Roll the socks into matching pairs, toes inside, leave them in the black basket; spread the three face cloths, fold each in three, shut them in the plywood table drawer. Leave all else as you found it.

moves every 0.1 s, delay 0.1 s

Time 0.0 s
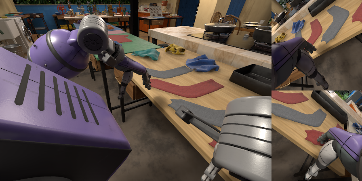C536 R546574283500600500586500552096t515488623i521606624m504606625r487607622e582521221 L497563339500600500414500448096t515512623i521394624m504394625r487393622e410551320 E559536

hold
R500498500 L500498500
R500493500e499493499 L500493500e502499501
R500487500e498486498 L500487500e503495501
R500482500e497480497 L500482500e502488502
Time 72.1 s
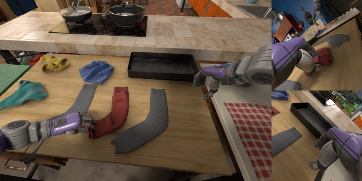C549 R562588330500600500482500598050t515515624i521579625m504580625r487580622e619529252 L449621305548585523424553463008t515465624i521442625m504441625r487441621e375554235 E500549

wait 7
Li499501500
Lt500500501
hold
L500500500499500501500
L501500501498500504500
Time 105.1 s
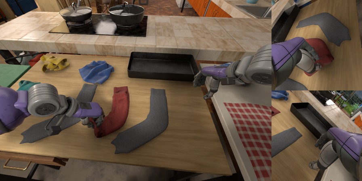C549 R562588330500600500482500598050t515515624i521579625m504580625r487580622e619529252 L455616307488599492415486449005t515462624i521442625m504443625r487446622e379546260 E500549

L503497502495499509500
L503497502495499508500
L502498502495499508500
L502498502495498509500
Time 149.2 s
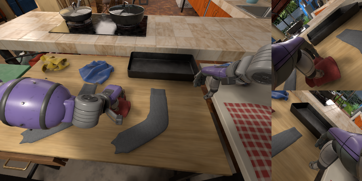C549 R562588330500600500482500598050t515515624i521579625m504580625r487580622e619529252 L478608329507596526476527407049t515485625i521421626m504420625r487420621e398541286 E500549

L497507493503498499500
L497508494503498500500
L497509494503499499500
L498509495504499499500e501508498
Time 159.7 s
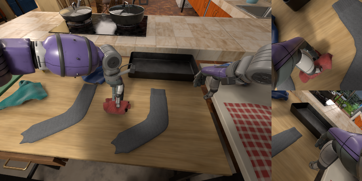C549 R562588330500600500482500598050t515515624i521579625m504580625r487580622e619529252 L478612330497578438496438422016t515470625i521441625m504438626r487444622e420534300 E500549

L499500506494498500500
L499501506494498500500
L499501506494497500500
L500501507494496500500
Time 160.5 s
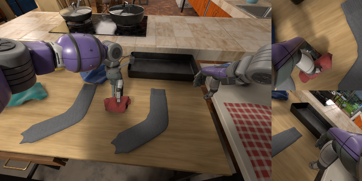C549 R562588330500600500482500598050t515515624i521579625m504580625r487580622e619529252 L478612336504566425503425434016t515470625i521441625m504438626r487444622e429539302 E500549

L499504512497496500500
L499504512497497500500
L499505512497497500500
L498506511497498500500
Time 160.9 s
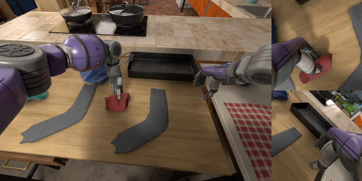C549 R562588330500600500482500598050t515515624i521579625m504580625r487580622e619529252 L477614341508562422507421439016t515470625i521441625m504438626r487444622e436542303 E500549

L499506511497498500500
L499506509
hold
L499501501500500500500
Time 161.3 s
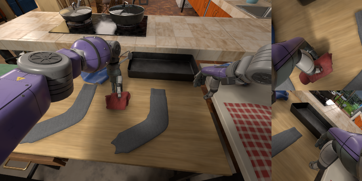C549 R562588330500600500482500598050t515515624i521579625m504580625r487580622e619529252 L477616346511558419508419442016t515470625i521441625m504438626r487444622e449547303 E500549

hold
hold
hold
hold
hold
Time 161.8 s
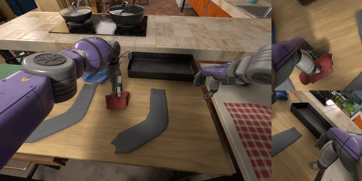C549 R562588330500600500482500598050t515515624i521579625m504580625r487580622e619529252 L476617346511558419508419442016t515470625i521441625m504438626r487444622e450547303 E500549

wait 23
L500499501
Lt500499499i500499500m500499499r500498500
L501498501t500501499i500495500m500497499r500493500
L500498501t500503500i500493500m500495500r501491499
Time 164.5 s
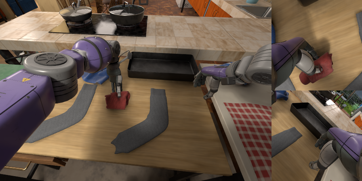C549 R562588330500600500482500598050t515515624i521579625m504580625r487580622e619529252 L477616346511558419508419442018t515470624i521439625m504437625r487442622e450547303 E500549

L500498501t500504500i500494500r500491499
L500499501r500494500
L500499501t500501500
hold
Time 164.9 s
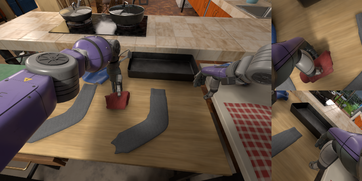C549 R562588330500600500482500598050t515515624i521579625m504580625r487580622e619529252 L476615347511558419508419442026t515474624i521433625m504433625r487433622e451547303 E500549

hold
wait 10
L500499502502500500500
L500498504504500501500
L499497506506500501500
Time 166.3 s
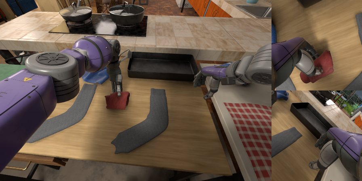C549 R562588330500600500482500598050t515515624i521579625m504580625r487580622e619529252 L476615347511559420508419442026t515474624i521433625m504433625r487432622e450546303 E500549

L499497506506500501500
L499496506507499501500
L499496505508500501500e482488501
L499495504508500500500e481486501
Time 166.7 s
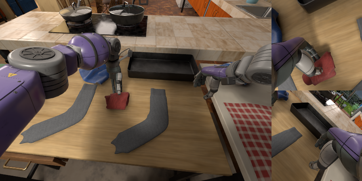C549 R562588330500600500482500598050t515515624i521579625m504580625r487580622e619529252 L476614350510566426510425434026t515474624i521433625m504433625r487432622e444543304 E500549

L500495502508500500500
L500495500508502501500
L500493499509503501500
L501492498509503500500
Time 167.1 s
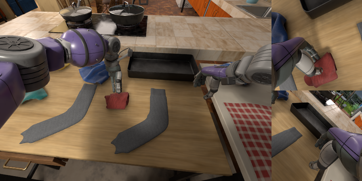C549 R562588330500600500482500598050t515515624i521579625m504580625r487580622e619529252 L476612351508575435510434425026t515474624i521433625m504433625r487432622e435538304 E500549

L501491498509503500500
L500491499509504501500
L500490499510504501500
L501490498510504500500
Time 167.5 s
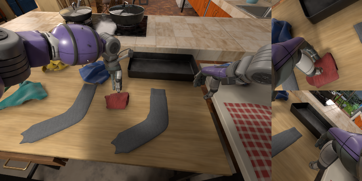C549 R562588330500600500482500598050t515515624i521579625m504580625r487580622e619529252 L476609351505584446506445416026t515474624i521433625m504433625r487432622e428532302 E500549

L500490498510504500500
L500490498510503501500
L500490498510503501500
L499491497509505500500
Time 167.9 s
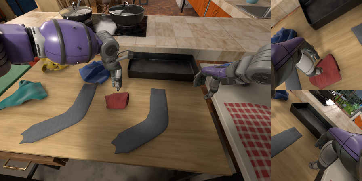C549 R562588330500600500482500598050t515515624i521579625m504580625r487580622e619529252 L476605351501591459502459409026t515474624i521433625m504433625r487432622e422527300 E500549

L497493496507506499500
L492493495506507499500e484491492
L488492494506507499500
L483493492506507498500
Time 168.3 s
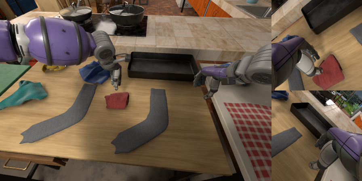C549 R562588330500600500482500598050t515515624i521579625m504580625r487580622e619529252 L474602349499596471493471405026t515474624i521433625m504433625r487432622e415524298 E500549

L479494490506507498500
L476494488506507499500
L474493487506507499500
L473494487505507499500
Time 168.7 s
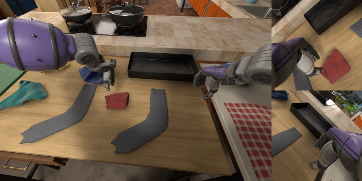C549 R562588330500600500482500598050t515515624i521579625m504580625r487580622e619529252 L464598345498598481481481404026t515474624i521433625m504433625r487432622e400522288 E500549

L471495487505506499500e472498474
L470495486505506499500
L470495486504506499500
L470496486504505499500
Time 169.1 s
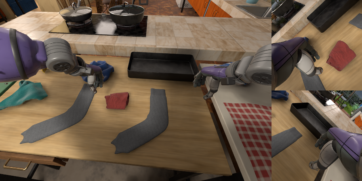C549 R562588330500600500482500598050t515515624i521579625m504580625r487580622e619529252 L451596339498599490471490405026t515474624i521433625m504433625r487432622e387522275 E500549

L471496487504505499500
L472497488504505499500
L474497488504504499500
L477497489503504499500
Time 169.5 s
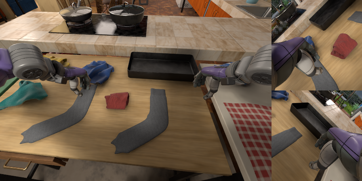C549 R562588330500600500482500598050t515515624i521579625m504580625r487580622e619529252 L440594335499600496465496407026t515474624i521433625m504433625r487432622e380524264 E500549

L479498491502504499500
L488499495501502500500
hold
hold
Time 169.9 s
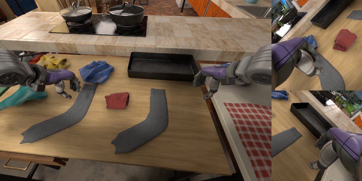C549 R562588330500600500482500598050t515515624i521579625m504580625r487580622e619529252 L432594331500600500460500408026t515474624i521433625m504433625r487432622e375526254 E500549

R493500501t500497500i500503500m500502500r500502500
R486500502t500491500i500509500m500508500r500508500
R482500503500501500500t500486500i500514500m500513500r500513500
R480501503t500483500i500516500m500516500r500516500
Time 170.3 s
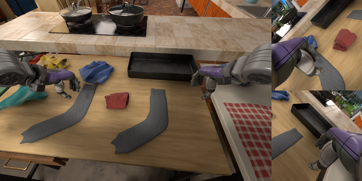C549 R559588330500600500482500598056t515511624i521583625m504582625r487583622e618529255 L432593331500600500460500408026t515474624i521433625m504433625r487432622e375526254 E500549

R479501503t500483499i500513500m500517500r500515500
R477501503500501500500t500487499i500509500m500514500r500513500
R475501503i500507499
R474501503500501500500
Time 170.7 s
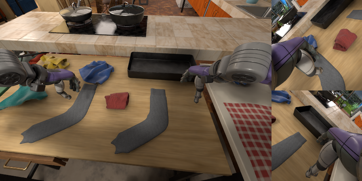C549 R549589332500600500483500599096t515490623i521601625m504603625r487603622e614530263 L432593331500600500460499408026t515474624i521433625m504433625r487432622e375526254 E500549

R472501504
R471502504500501500500
R471503504e481499525
R469503504500501500500e479498526
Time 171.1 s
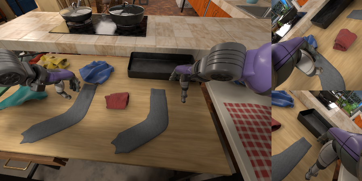C549 R538589333500600500485500599096t515488623i521605625m504607625r487607622e608531273 L432593331500600499460499408026t515474624i521433625m504433625r487432622e375526254 E500549

R469502505
R468503504500501500500
R468503504
R468504504500501500500
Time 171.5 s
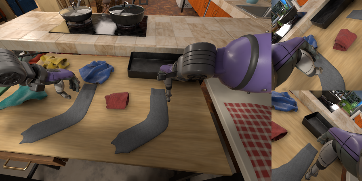C549 R524590335500600500486500599096t515488623i521605625m504607625r487607622e598530284 L432593331500600500460499408026t515474624i521433625m504433625r487432622e375526254 E500549

R468504504
R468504504500501500500
R468504504501502500500
R468505504
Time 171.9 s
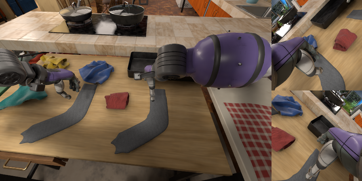C549 R509592337500600499488501599096t515488623i521605625m504607625r487607622e585532293 L432593331500600500460499408026t515474624i521433625m504433625r487432622e375526254 E500549

R466505504500501500500
R464506505
R463507505500501501500
R463509504
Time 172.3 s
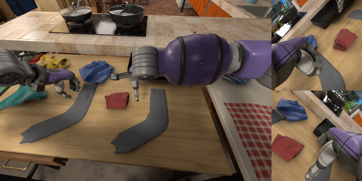C549 R495594339501600500490500599096t515488623i521605625m504607625r487607622e571535300 L432593331500600499460499408026t515474624i521433625m504433625r487432622e375526254 E500549

R466509504501501500500
R468510504
R474511503500501500500
R478512502
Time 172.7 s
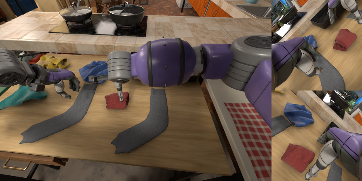C549 R479598341500600500491500600096t515488623i521605625m504607625r487607622e556538303 L432593331500600499460499408026t515474624i521433625m504433625r487432622e375526254 E500549

R485512502500501500500
R491513501
R496514501
R499516500
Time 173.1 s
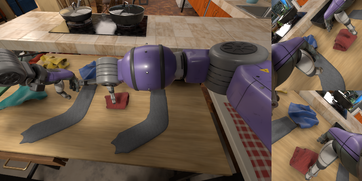C549 R472604342501600499493501600096t515488623i521605625m504607625r487607622e548541304 L432593331500600500460499408026t515474624i521433625m504433625r487432622e375526254 E500549

R501517500
R500517500
R500511500
hold
